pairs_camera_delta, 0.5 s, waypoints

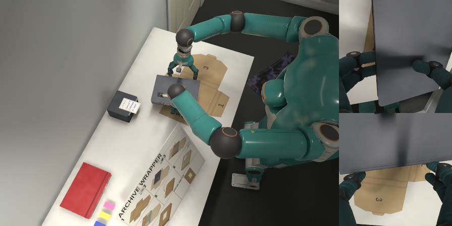R 64 -177 1289, 1 54 84, -96 -23 16, 99, tips 0 -59 146, 12 57 147, -12 58 146. L 39 -60 1243, 5 7 100, 16 -99 6, 50, tips 0 34 131, 12 -33 131, -12 -33 131. Base. Camera 1239, -2 -44 -90

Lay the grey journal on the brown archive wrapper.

R: position x=-2 y=+11 z=-8 rotation rx=-1.3 ry=-0.8 rz=+0.4 grip=-15 thumb thumb_x=+0 thumb_y=+2 thumb_z=+0 index index_x=+0 index_y=-4 index_z=+1 middle middle_x=+0 middle_y=+0 middle_z=+0 | L: position x=+5 y=-16 z=+1 rotation rx=+1.5 ry=+0.1 rz=-0.1 grip=-15 index index_x=+0 index_y=+11 index_z=-2 middle middle_x=+0 middle_y=+25 middle_z=-11 | base forward=-2 left=-4 turn_left=+0.3
